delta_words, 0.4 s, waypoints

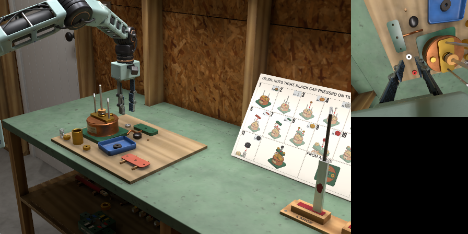R -192 556 1550, -1 100 -1, -71 -1 -71, 37. Base. Camera 650, 0 36 93, 100 0 0

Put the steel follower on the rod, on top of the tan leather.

R right 1 down 25 away 1 tipaway 0 B500500500
